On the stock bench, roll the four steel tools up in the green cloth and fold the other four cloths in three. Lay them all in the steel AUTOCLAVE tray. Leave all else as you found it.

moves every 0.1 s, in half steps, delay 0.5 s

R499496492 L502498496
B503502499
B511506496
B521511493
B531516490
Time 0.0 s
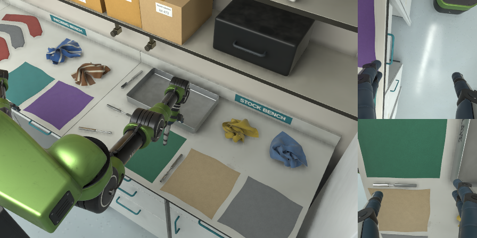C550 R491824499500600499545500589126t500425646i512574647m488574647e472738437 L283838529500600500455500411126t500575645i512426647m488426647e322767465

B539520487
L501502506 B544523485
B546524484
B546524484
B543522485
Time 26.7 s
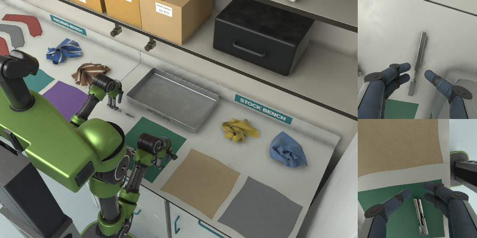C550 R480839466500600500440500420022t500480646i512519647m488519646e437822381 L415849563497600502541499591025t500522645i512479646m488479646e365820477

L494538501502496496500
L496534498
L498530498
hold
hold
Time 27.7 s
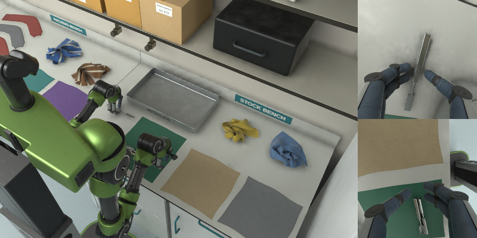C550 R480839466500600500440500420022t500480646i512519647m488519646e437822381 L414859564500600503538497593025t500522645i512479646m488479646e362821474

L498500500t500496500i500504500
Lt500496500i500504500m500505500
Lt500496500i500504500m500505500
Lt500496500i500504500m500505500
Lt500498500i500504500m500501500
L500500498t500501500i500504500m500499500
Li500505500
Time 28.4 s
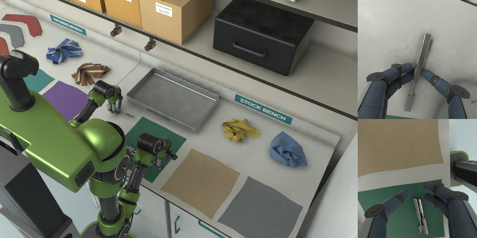C550 R480839466500600500440500420022t500480646i512519647m488519646e437822381 L414859564500600503538497593018t500518645i512483646m488483646e362821474

Lt500495498i500503499m500505499
Lt500485494i500507496m500511496
Lt500477489i500513493m500517493
Lt500478488i500516492m500517492
Lt500480490m500518492
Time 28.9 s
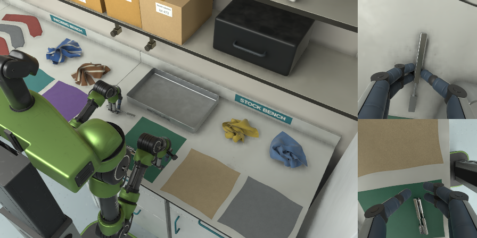C550 R480839466500600500440500420022t500480646i512519647m488519646e437822381 L414859564500600503538497593011t500515646i512488647m488486647e362821474

hold
Li500517492
L500496498
L500488498
L500476496
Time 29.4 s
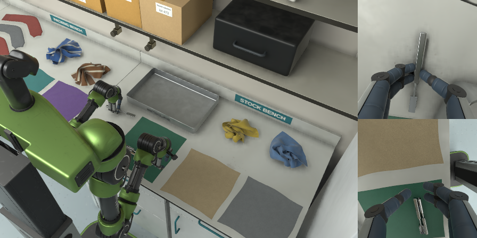C550 R480839466500600500440500420022t500480646i512519647m488519646e437822381 L414860564500600503538497593007t500512644i512488646m488488646e362821474

L501462492
L504454483500498500500
L513454467500500500500
L525460447500502500500
L535468428500504500500
L542474417500506500500
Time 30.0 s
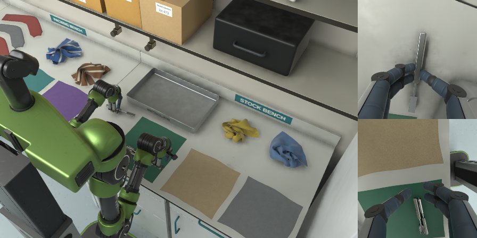C550 R480839466500600500440500420022t500480646i512519647m488519646e437822381 L414857563500600503538497593007t500512644i512488646m488488646e362821474

L545480411
L547484407500504500500
L549488407500504500500
L549490407500506500500
L549494405t500482492i500518492
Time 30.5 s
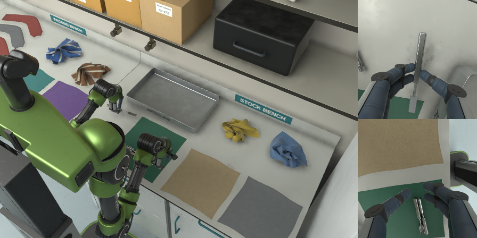C550 R480839466500600500440500420022t500480646i512519647m488519646e437822381 L419850554500600504539497592007t500512644i512488646m488488646e362822470

L549494405498506500500
L547498405
L547500405498506500500
L547504405
L549506407500506498500
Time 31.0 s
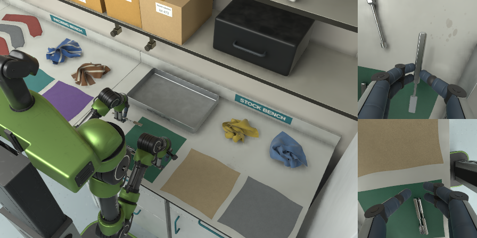C550 R481839466500600500440500420022t500480646i512519647m488519646e437822381 L428847537500600504541496591007t500512644i512488646m488488646e361822465

L547508407
L547510407500506500500
L543512413500506500500
L540514420500506500500
L531520434
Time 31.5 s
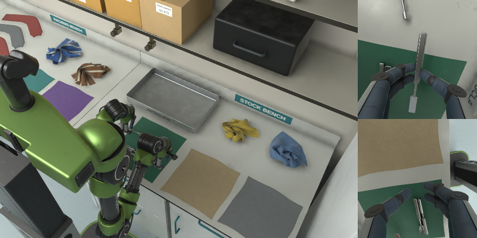C550 R481839466500600500440500420022t500480646i512519647m488519646e437822381 L437848519500600504545497589007t500512644i512489646m488488646e360823461

L523528449498504500500
L513532469
L506532483
L501522492
hold
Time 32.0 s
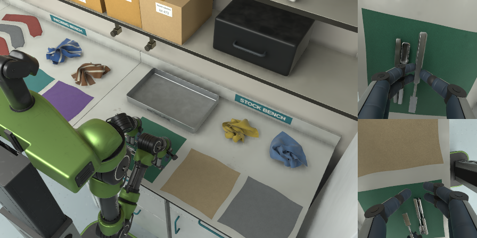C550 R481839466500600500440500420022t500480646i512519647m488519646e437822381 L447850502500600504548496588007t500512644i512489646m488488646e360823459

hold
hold
hold
hold
hold
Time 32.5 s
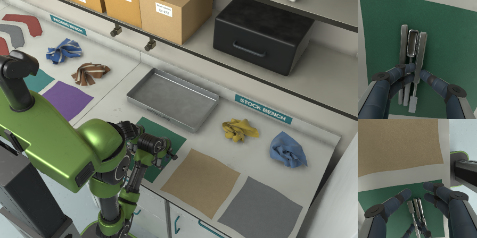C550 R481839466500600500440500420022t500480646i512519647m488519646e437822382 L449856496500600503549497587007t500512644i512489646m488488646e360823458

L498500500
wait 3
Lt500486494i500514494m500514494
Lt500495498i500505498m500505498
Lt500501500i500499500m500499500
Lt500502500i500498500m500498500
Lt500503500i500497500m500497500
Lt500504500i500496500m500496500
Lt500505500i500494500m500495500
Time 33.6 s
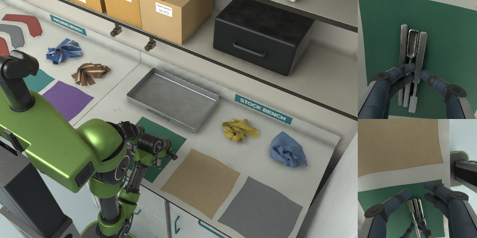C550 R481839466500600500440500420022t500480646i512519647m488519646e437822381 L449856497500600503549497587007t500513644i512489646m488488646e360823458

Lt500504501
Lm500497500
hold
Lt500501500
hold
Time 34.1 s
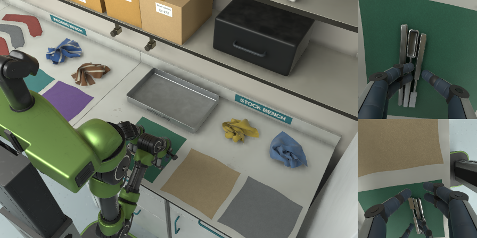C550 R481839466500600500440500420022t500480646i512519647m488519646e437822381 L449856497500600503549497587016t500517645i512485646m488484647e360823458

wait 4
L498484498
L496470500
L488454503500498498500
L479448510500496498500
L458454520498492500500
L437466531498490500500
L418478541498488500500
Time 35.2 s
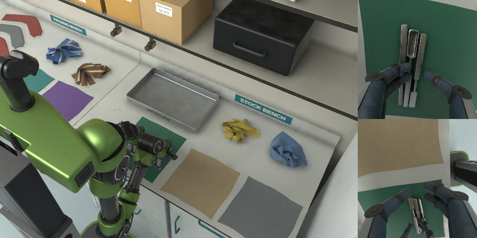C550 R481839466500600500440500420022t500480646i512519647m488519646e437822381 L449856497500600503549497587024t500521645i512481646m488480647e360823458

L406484548498488500500
L399486551498488500500
L397490553498488500500
L397492553498488500500
L397494553498488500500
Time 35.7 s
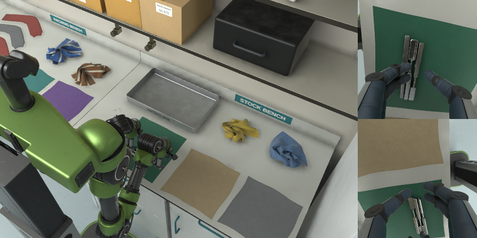C550 R481840466500600500440500420022t500480646i512519647m488519646e437822381 L444847499500600503546498589024t500521645i512481646m488480647e359823458

L395496551498486500500
L395500551498486502500
L394506549498484502500
L398508549500484502500
L402512546500484502500
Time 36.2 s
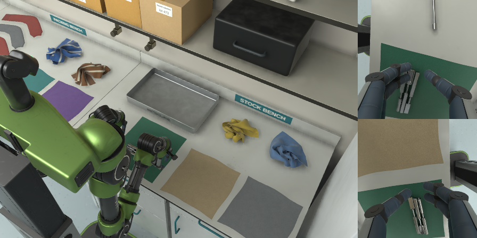C550 R480839466500600500440500420022t500480646i512519647m488519646e437822381 L425845509500600501539499592024t500521645i512481646m488480647e348823454

L410514543500486502500
L419516538500488502500
L429516533500488502500
L440514526500490502500
L452512521500492502500
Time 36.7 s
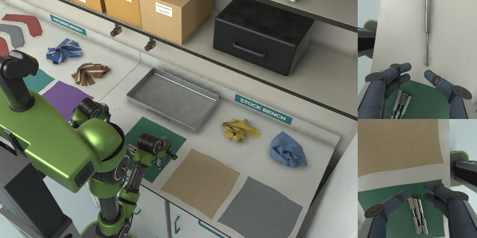C550 R480839466500600500440500420022t500480646i512519647m488519646e437822382 L405845520500600499530501595024t500521645i512481646m488480647e343823448

L469508513
L483504508
hold
hold
hold
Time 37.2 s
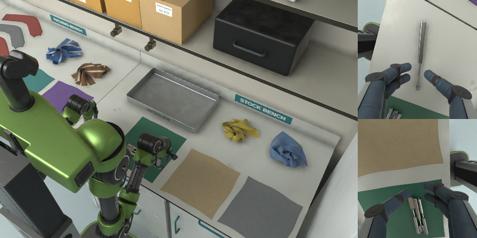C550 R480839466500600500440500420022t500480646i512519647m488519646e437822382 L388849528499600498521502598024t500521645i512481646m488480647e343822442

hold
L498506498
L496514498
L494524499
L492530499498500500500
L494534499
L496536498
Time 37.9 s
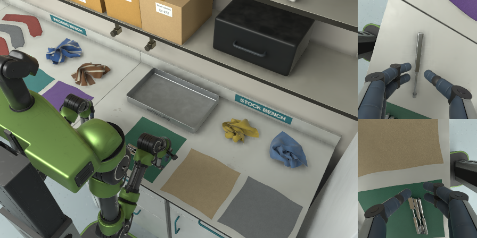C550 R480839466500600500440500420022t500480646i512519647m488519646e437822382 L385850530499600498519502598024t500521645i512481646m488480647e343822442

L498534498
L498528498
L498518498
hold
hold
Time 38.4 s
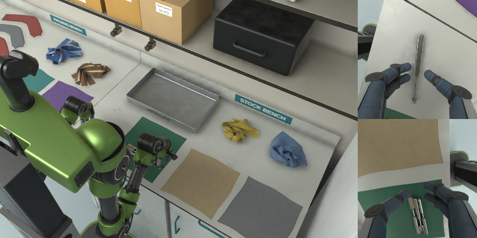C550 R480839466500600500440500420022t500480646i512519647m488519646e437822382 L384854530499600498519503598024t500521645i512481646m488480647e343822441

hold
hold
L500500498502502502500t500496500i500504500m500505500
hold
Lt500496500i500504500m500505500
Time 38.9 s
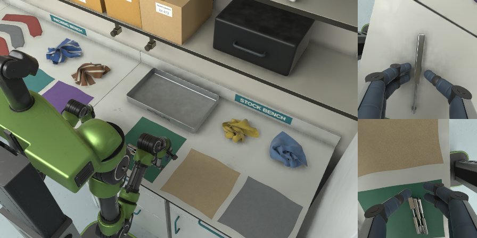C550 R480839466500600500440500420022t500480646i512519647m488519646e437822382 L384859530499600497519503598024t500521645i512481646m488480647e342822439

Lt500496500i500504500m500505500
Lt500496500i500504500m500505500
Lt500496500i500504500m500505500
Lt500501500i500505500m500502500
Lt500497499i500502499m500504499
Lt500488495i500508497m500510496
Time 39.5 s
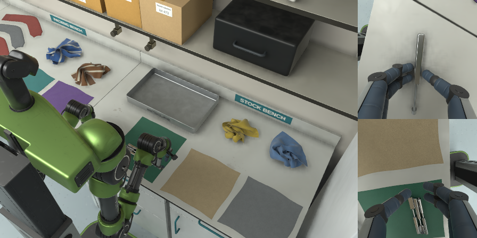C550 R480839466500600500440500420022t500480646i512519647m488519646e437822382 L384860530498600498520502598015t500517645i512484646m488485647e342822439

Lt500479490i500514494m500516493
Lt500477488i500516492m500517491
Lt500479489i500517492m500518491
Lt500480490
hold
hold
